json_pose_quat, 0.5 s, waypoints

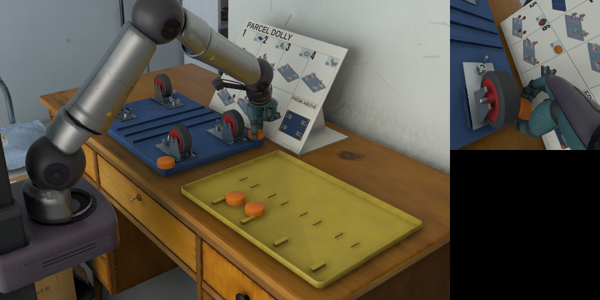R 638 65 38, 3 0 -100, 72 69 2, 35, tips 14 22 124, 24 72 125, 7 72 124, -10 43 56, -22 42 51. Base. Camera -258 -977 661, 54 71 -44, 80 -60 0
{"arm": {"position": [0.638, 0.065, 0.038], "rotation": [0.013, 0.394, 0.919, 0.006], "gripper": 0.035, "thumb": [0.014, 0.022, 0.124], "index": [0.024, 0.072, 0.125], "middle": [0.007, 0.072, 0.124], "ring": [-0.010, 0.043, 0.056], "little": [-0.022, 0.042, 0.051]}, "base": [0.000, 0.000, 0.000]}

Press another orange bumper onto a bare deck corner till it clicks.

{"arm": {"position": [0.636, 0.065, 0.035], "rotation": [0.010, 0.394, 0.919, 0.004], "gripper": 0.020, "thumb": [0.018, 0.058, 0.110], "index": [0.022, 0.053, 0.120], "middle": [0.006, 0.056, 0.119], "little": [-0.021, 0.041, 0.051]}}
